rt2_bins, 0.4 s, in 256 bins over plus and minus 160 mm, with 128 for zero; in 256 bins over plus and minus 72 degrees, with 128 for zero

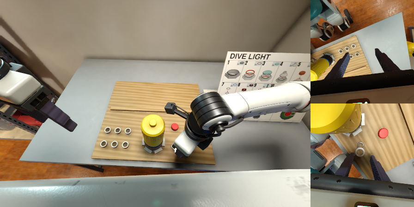R 261 -115 862, 0 0 -100, 69 -72 0, 54. L 300 265 1024, 1 0 -100, 31 95 0, 85. Base. Head -2 55. Camera 142 -2 1322, 57 -2 -82, -4 -100 0

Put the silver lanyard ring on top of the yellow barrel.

0 126 135 121 127 128 133 147 128 128 128 128 128 128 86 128 128 128 128 128
